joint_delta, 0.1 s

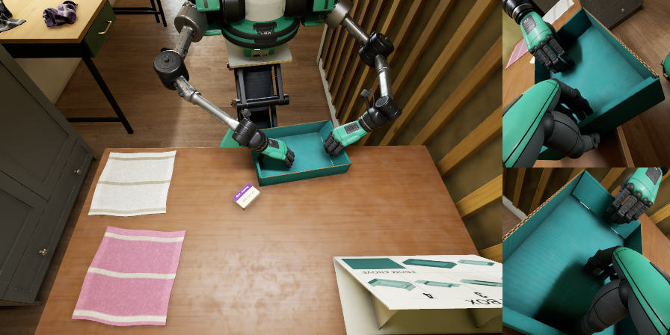R joints 82 31 -85 74 -71 59 122, 548 -41 16, 0 2 -100, 1 100 2, 76, tips 15 -1 122, 21 90 125, 4 90 125, -13 90 121, -27 92 108. L joints 62 44 -52 78 -81 79 112, 539 188 32, 0 -3 -100, -1 100 -3, 27, tips 15 -24 124, 21 -66 125, 4 -66 125, -12 -64 121, -27 -63 110. Torso joints 230. Base. Camera 1051 -212 774, -54 9 -84, 17 99 0

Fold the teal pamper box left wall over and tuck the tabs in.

R497493491488494506499509t502494498i500500500m501505503r500501500l500501500 L502499488507479494515485t500495499i500501500m500500500r500500500l500500500 B500500500
